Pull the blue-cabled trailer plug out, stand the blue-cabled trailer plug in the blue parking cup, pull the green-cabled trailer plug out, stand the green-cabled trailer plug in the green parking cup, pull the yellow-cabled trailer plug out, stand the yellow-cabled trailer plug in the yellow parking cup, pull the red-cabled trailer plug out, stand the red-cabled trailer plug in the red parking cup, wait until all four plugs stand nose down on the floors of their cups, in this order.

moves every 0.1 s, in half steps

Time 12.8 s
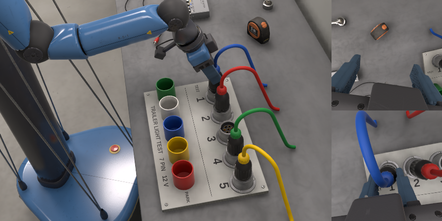C549 R512708458539592506514500401035e410656445 L532674517523597494473500404094e448652537

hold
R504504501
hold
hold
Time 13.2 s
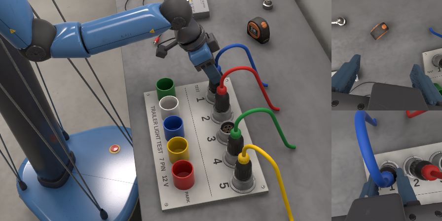C549 R513708458537593505514500401034e412656445 L531674517523597494473500404094e448652537

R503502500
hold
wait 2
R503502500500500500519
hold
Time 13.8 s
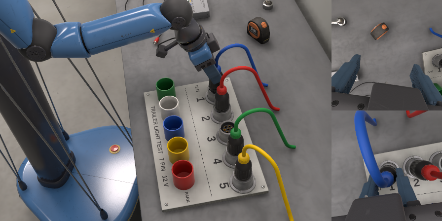C549 R513708458537593505514500401034e412656445 L531674517523597494473500404094e448652537

hold
hold
hold
hold
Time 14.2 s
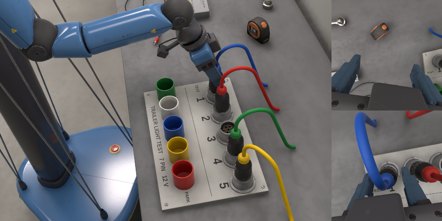C549 R513708458537593505514500401053e412656445 L532674517523597494473500404094e448652537

R497500500
hold
hold
hold
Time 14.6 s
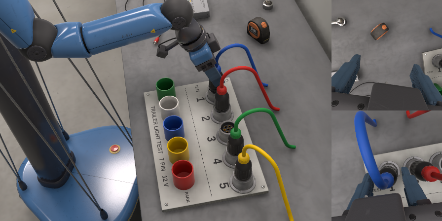C549 R513708458537593505514500401053e412656445 L531674517523597494473500404094e448652537

hold
hold
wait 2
R499500501
hold
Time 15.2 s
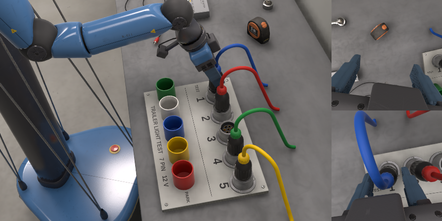C549 R513708458537593505514500401053e412656445 L531674517523597494473500404094e448652537

hold
R500512500
R500522500500500500460
R500514500500500500460
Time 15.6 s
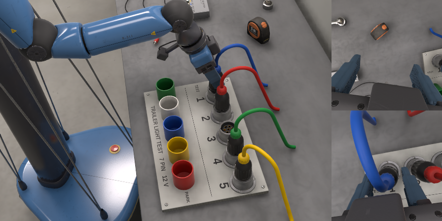C549 R513711458537593505514500401053e412656445 L531674517523597494473500404094e448652537

R500504500500500500460
R500500500500500500460
R499500501500500500462
hold
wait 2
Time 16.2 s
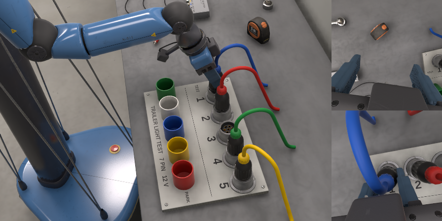C549 R513711458537593505514500401037e412656445 L531674517523597494473500404094e448652537

R490492499501500499500
R486486498500500497500
R501482501500500503500
R516480503500500506500
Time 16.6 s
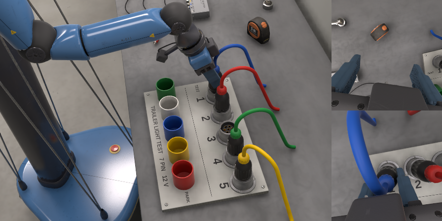C549 R513711458536593505514500401037e411656445 L532675517523597494473500404094e448653537

R501482501500500497500
R487482499501500490500
R501480501500500497500
R516480503499500504500
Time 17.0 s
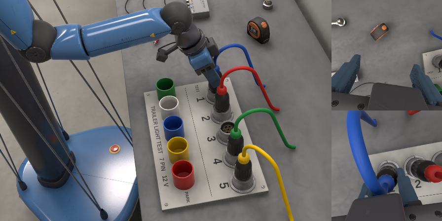C549 R513711458536593505514500401037e411656445 L532674517523597494473500404094e448652537

R501482501500500497500
R487482499502500489500
R500482500501500496500
R516486503499500504500
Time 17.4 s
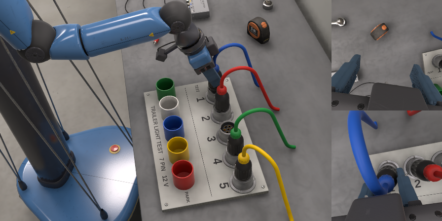C549 R513710458537593505514500401037e411656445 L532674517523597494473500404094e448652537

R501488501499500499500
R484490499501500490500
R490490499501500496500
R500498500
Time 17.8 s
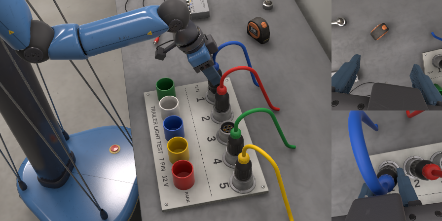C549 R512708458539592505514500401037e410656445 L532674517523597494473500404094e448652537

R504500501499500504500
hold
hold
hold
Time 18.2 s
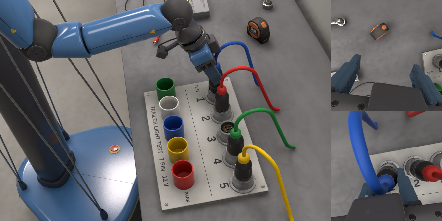C549 R513709458537593505514499401037e412656445 L531674517523597494473500404094e448652537

hold
R500470500
R500440500
R500422500
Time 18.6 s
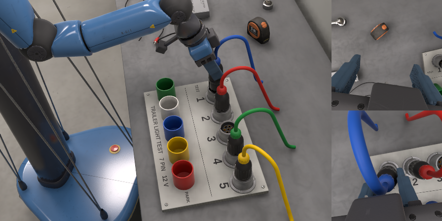C549 R513702458537593505514500401037e412656445 L531674517523597494473500404094e448652537

R500412500
R500402500
R500398494
R501406472
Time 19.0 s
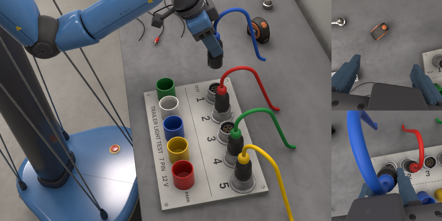C549 R513681457538593505514500401037e416654446 L531674517523597494473500404094e448652537

R504422445
R507452418
R502486402
R480510406
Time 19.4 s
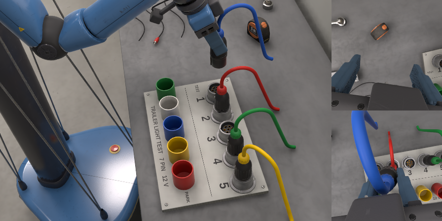C549 R514670441537593505514500401037e421652440 L531674517523597494473500404094e448652537

R451526423500500500500
R425538451
R411544476
R407546486
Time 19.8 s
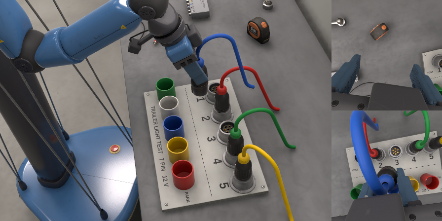C549 R499678429537593505514500401037e406658438 L532674516523597494473500404094e448652537

R413550489
R434558492
R457562494
R479558497
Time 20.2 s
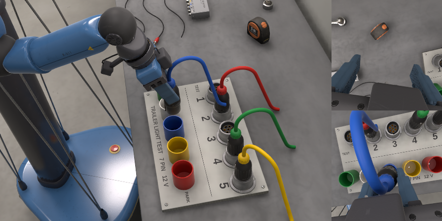C549 R484691427537593505514500401037e388660440 L531674517523597494473500404094e448652537

R493550499
R499528501
R499508501
hold
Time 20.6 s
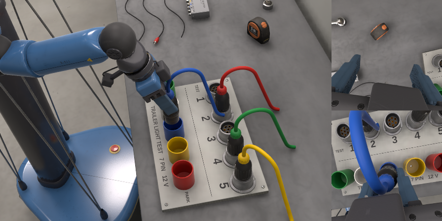C549 R483698427537593505514500401037e385661441 L532674517523597494473500404094e448652537

hold
R499522499
R500544500
R500554500
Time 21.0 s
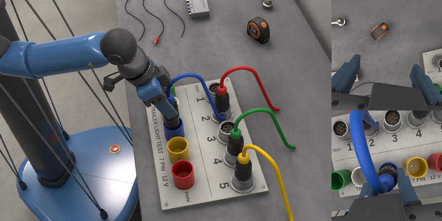C549 R483703427537593505514500401037e384661441 L531674517523597494473500404094e448652537

R500552500
R497542500
R497530500
R500516500
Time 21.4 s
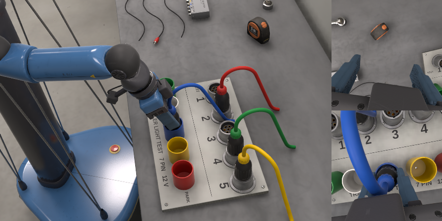C549 R483713427537593505514500401037e383661441 L531674517523597494473500404094e448652537

R500504500
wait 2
R500498500500500500514
R500498500500500500513
hold
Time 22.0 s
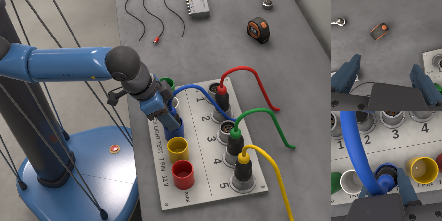C549 R483714427537593505514500401042e383661441 L531674517523597494473500404094e448652537

hold
hold
hold
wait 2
R490476499
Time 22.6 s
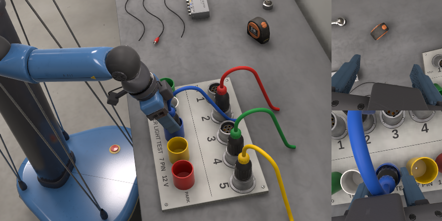C549 R483713427537593505514500401050e383661441 L531674517523597494473500404094e448652537

R479448497
R470428497
R469416496
R477410495
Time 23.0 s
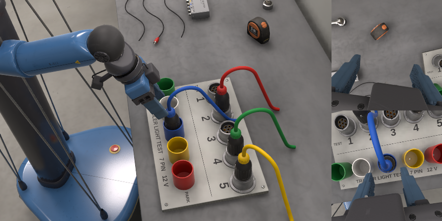C549 R477696426537593505514500401050e380661442 L531674517523597494473500404094e448652537

R490410493500500500504
R517422481
R545440465
R567466456
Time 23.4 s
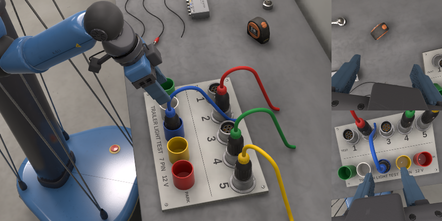C549 R482680420538592505514500401053e389660439 L531674517523597494473500404094e448652537

R578490449
R582502448
R580508451
R577522457
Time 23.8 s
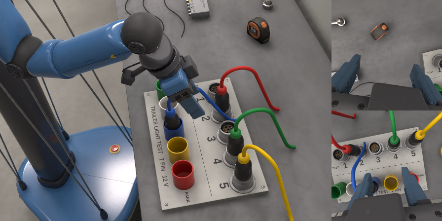C549 R501682409537593506514500401054e407657432 L531674517523597494473500404094e448652537

R573538467
R563556479
R549568491
R532560497
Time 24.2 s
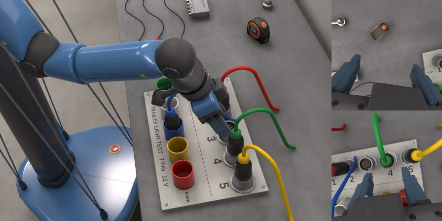C549 R513695405537593506514500401054e417653429 L531674517523597494473500404094e448652537

R520544502
R507524504
hold
R499500501500500500500
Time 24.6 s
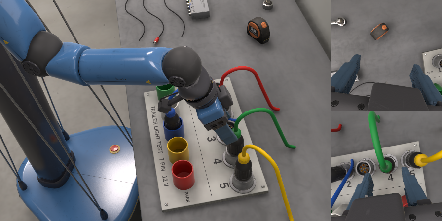C549 R515699405537593505514500401054e418652429 L531674517523597494473500404094e448652537

hold
R501504501
R507520501
R514536502
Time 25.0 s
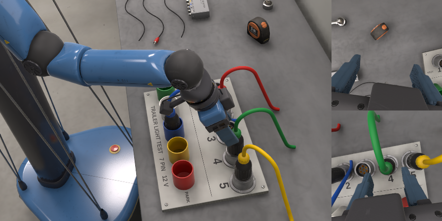C549 R516702405537593505514500401054e419652429 L531674517523597494473500404094e448652537

R517542502
R517540502
R514534502
R510526501
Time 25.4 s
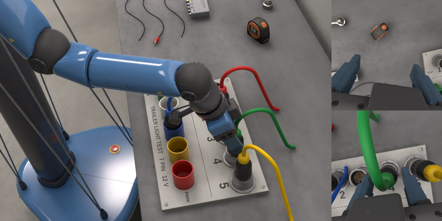C549 R520711406537593505514500401054e422650428 L531674517523597494473500404094e448652537

R504514501
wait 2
R499500499500500500460
R500500500500500500460
R500500500500500500460
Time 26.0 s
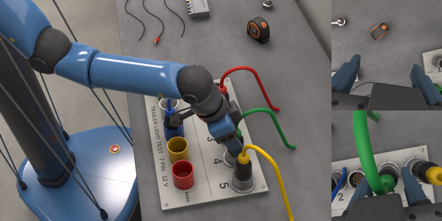C549 R520712406537593505514500401054e423650428 L531674517523597494473500404094e448652537

hold
hold
R500498500500500500461
hold
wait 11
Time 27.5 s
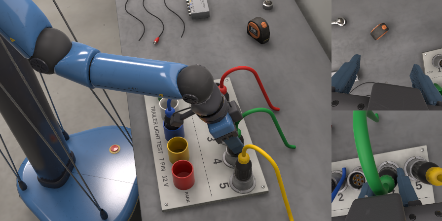C549 R520712406537593505514500401037e423650428 L531674517523597494473500404094e448652537

R492490500500500497500
R487484499
R501480501500500503500
R513478504500500506500
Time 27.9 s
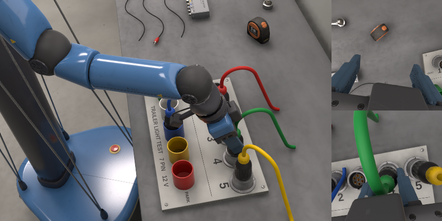C549 R520712406536593505514500401037e422650428 L532675516523597494473500404094e448653537

R501480501500500497500
R487480499501500490500
R499480501500500497500
R513478504499500504500
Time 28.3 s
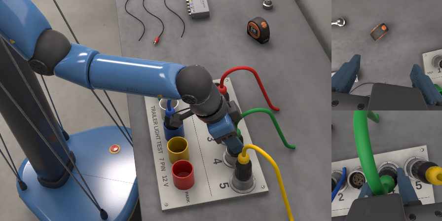C549 R520712406536593505514500401037e422650428 L532675516523597494473500404094e448652537

R500480503500500497500
R486480498501500490500
R499480501501500496500
R513478504499500504500
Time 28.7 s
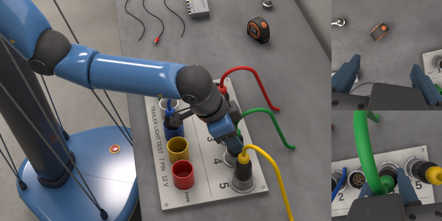C549 R520712406537593506514500401037e422650428 L532675516523597494473500404094e448652537

R500480503499500499500
R487480499501500490500
R499480501501500496500
R513478504499500504500
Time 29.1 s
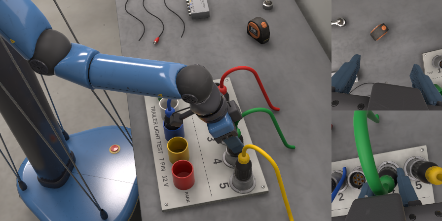C549 R520712406536593505514500401037e423650428 L532675516523597494473500404094e448652537

R500480503500500497500
R487480499501500490500
R499480501501500496500
R513478504499500504500
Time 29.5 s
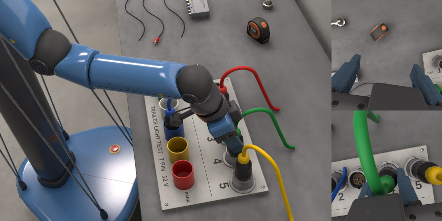C549 R520712406536593506514500401037e423650428 L532675516523597494473500404094e448652537

R500480503499500499500
R487480499501500490500
R499480501500500494500
R513478504500500503500
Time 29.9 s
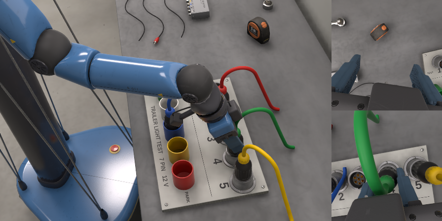C549 R520712406536593505514500401037e423650428 L532675516523597494473500404094e448652537

R501480501500500497500
R486480498501500490500
R499480501501500496500
R513478504499500504500
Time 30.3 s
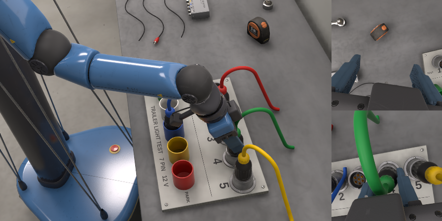C549 R520712406536593506514501401037e423650428 L532675516523597494473500404094e448652537

R500480503499500499500
R487480499499500489500
R499480501500500494500
R513478504499500504500
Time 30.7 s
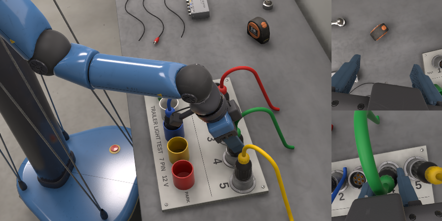C549 R520711406537593506514500401037e422650428 L532675516523597494473500404094e448652537

R499480501499500499500
R484480499501500490500
R490480499
R499480501499500501500
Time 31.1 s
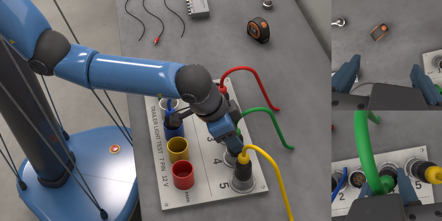C549 R520711406538592506514500401037e421651428 L532675516523597494473500404094e448652537

R501480501
hold
hold
R499480501
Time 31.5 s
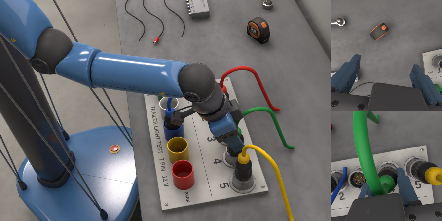C549 R520711406536593505514500401037e423650428 L532674516523597494473500404094e448652537

hold
R509480502499500499500
R511480502500500500500
R497482500500500494500
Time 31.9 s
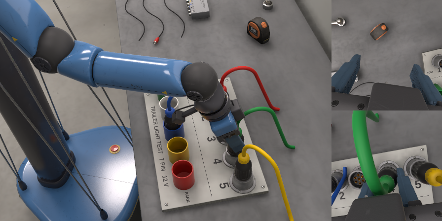C549 R521711406534594505514500401037e425649428 L531674516523597494473500404094e448652537

R486482498499500489500
R497480500500500494500
R513480504499500504500
R499482501499500499500
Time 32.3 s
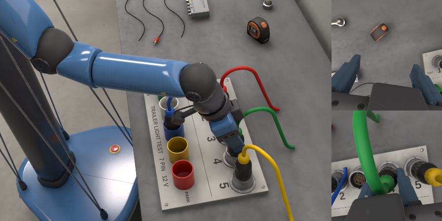C549 R521711406534594505514501401037e425649428 L532674516523597494473500404094e448652537

R486482498499500489500
R499480501500500494500
R513480504499500504500
R499482501499500499500
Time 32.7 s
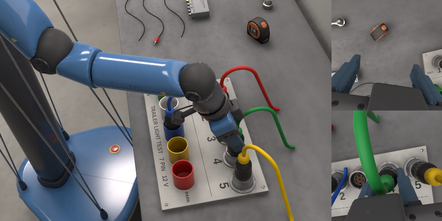C549 R521711406535594505514501401037e424649428 L532674516523597494473500404094e448652537

R484482499500500492500
R497480500500500497500
R513482504499500504500
R499484501499500499500
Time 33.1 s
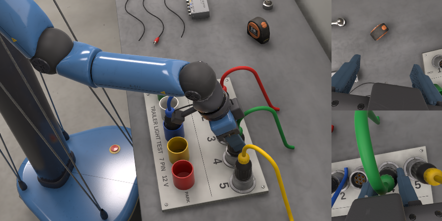C549 R521710406535594505514501401037e424649428 L532674516523597494473500404094e448652537

R484486499500500492500
R496488502500500497500
R510498504497500506500
R499504501500500503500
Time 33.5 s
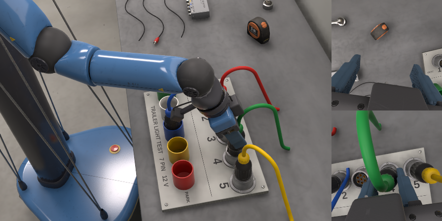C549 R521708406537593505514499401037e424649428 L531674517523597494473500404094e448652537

R477506498501500496500
R482508499
R499504501500500503500
R504498501500500506500
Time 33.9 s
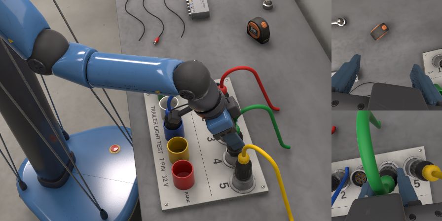C549 R520709406538592505514500401037e422651428 L532674517523597494473500404094e448652537

hold
hold
hold
hold
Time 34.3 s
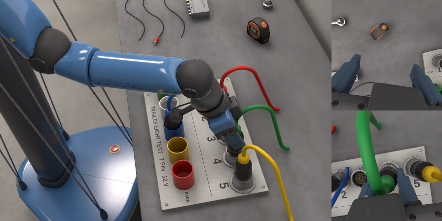C549 R520708406537593505514500401037e423650428 L531674517523597494473500404094e448652537

hold
R499498501
hold
R500494500
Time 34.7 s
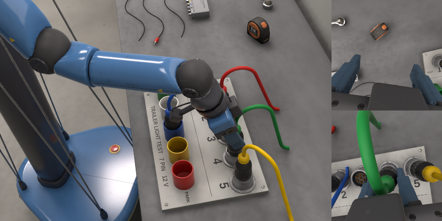C549 R520708406537593505514500401037e423650428 L531674517523597494473500404094e448652537

R500472500
R500444500
R499424501
R499412501
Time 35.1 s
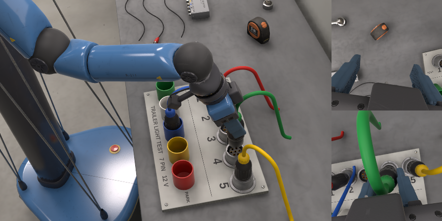C549 R520695406537593505514500401037e423650428 L531674517523597494473500404094e448652537

R500402500
R500398506
R497406524
R493420550500498500500
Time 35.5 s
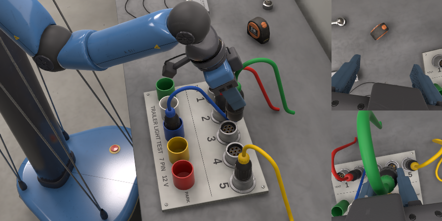C549 R520674409537593505514500401037e426648428 L531674517523597494473500404094e448652537

R488448578500494500500
R484476598500494500500
R482494606500494500500
R482498606501494501500
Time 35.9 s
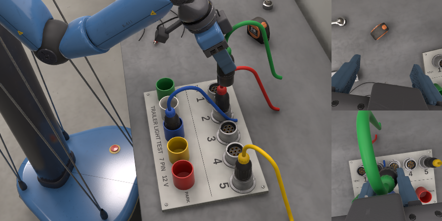C549 R516669431537593506518499402037e424650435 L531674517523597494473500404094e448652537

R484498604501494501500
R484500604501494499500
R482500603501494499500
R475504599500494500500
